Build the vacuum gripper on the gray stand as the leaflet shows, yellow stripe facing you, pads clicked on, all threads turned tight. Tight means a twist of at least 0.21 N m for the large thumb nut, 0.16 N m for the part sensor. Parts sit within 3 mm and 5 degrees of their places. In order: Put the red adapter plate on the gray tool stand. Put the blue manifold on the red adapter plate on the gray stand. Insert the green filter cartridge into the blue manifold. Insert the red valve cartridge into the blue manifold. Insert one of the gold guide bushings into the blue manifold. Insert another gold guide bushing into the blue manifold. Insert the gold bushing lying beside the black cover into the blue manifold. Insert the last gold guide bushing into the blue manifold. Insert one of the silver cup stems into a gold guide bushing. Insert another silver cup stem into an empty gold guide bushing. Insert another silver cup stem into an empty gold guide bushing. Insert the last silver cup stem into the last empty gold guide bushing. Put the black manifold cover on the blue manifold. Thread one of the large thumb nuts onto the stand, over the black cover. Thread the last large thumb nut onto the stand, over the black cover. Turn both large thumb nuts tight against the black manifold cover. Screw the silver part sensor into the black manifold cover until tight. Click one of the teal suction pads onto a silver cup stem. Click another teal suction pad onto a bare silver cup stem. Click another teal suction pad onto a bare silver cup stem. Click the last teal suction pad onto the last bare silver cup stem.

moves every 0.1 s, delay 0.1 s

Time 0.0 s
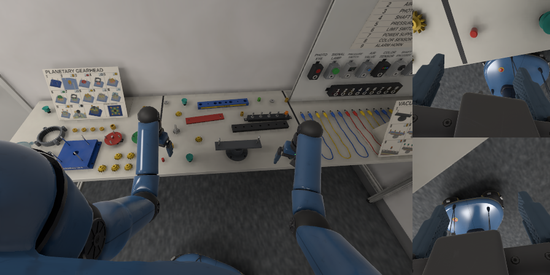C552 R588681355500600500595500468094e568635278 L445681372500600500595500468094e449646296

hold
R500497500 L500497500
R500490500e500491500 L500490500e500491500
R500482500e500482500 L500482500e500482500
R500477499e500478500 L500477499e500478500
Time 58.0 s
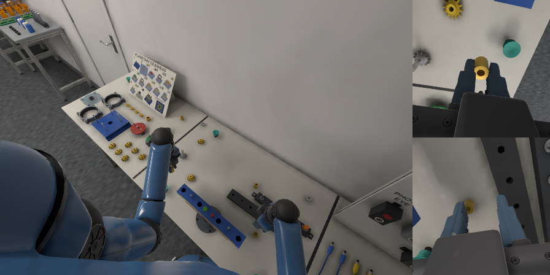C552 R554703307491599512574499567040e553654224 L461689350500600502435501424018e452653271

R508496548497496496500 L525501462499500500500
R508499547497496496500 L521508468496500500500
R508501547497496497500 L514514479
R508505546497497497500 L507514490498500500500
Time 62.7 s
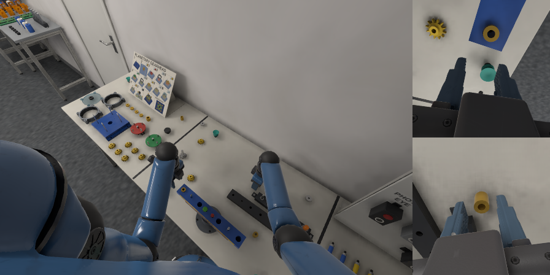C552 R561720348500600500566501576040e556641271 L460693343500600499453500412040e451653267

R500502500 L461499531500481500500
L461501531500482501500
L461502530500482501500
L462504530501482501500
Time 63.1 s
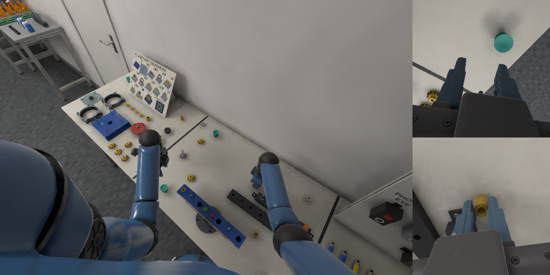C552 R561721348500600500566500576018e556641271 L442693357501600499480499402040e449651280

L463508530501482501500
L466510528501483501500
L475511521500487501500
L484511513500491500500
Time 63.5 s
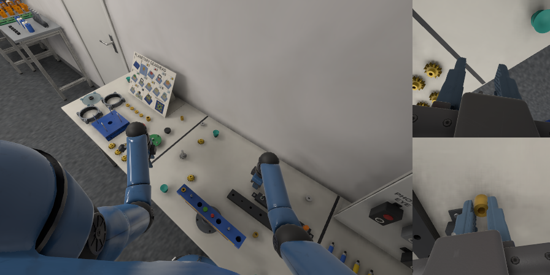C552 R561721348500600500566500576018e556641271 L428698369500600499504499400040e444648291

L492506505501495500500
L498501501
hold
hold
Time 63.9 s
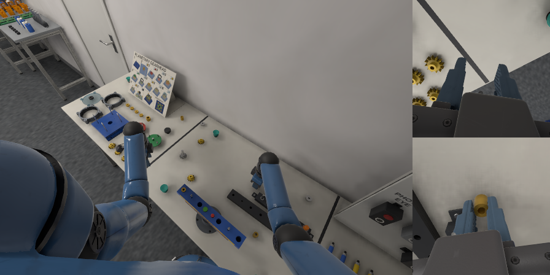C552 R561721348500600500566500576018e556641271 L426699370500600500509500400040e443647293

hold
R500490499500499500500
R501480498500497500500
R505472491500493500500
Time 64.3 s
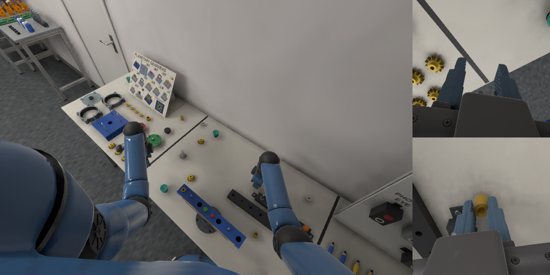C552 R561716347500600500564500577018e556642269 L426699370500600500509500400040e443647292

R510468483500489500500
R515469475500486500500
R519471470500485500500
R522475466500485499500
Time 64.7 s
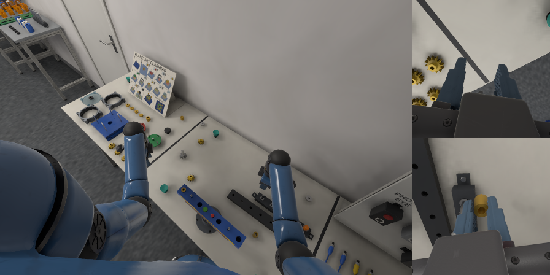C552 R568703337499600501547499588018e557647258 L426699370500600500509500400040e443647293

R523479465499485499500
R522482465499486500500
R520485467499487500500
R516491474499490500500
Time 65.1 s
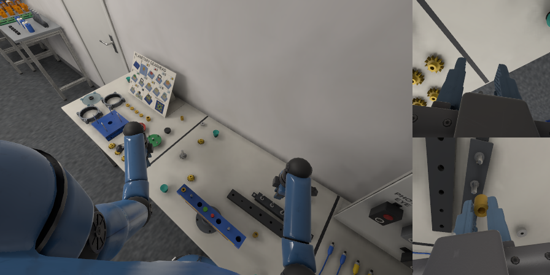C552 R577694322500600501528499596018e558651246 L426699370500600500509500400040e443647293

R511495483499493500500
R506498491
hold
hold
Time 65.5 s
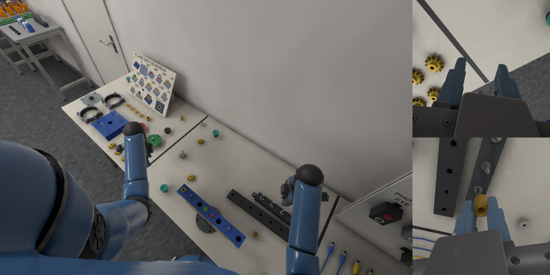C552 R580693318500600500522500598018e558652243 L426699370500600500509500400040e443647293

hold
B500501499
B500506495
B500512489
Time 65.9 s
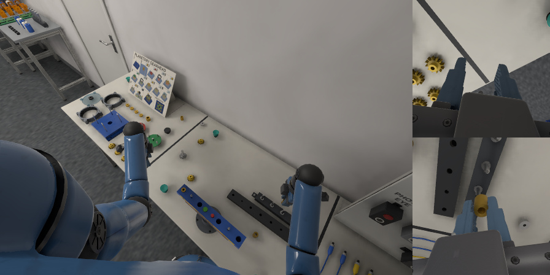C552 R580693318500600500522500598018e558652243 L426699370500600500509500400040e443647293

B500518484
B500524479
B501530473
B501535468
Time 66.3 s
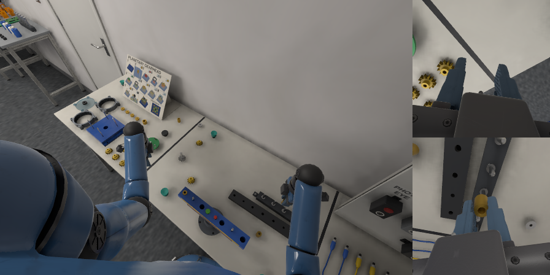C552 R580693318500600500522500598018e558652243 L426699370500600500509500400040e443647293

B501539464
B502543460
B502547457
B502551454
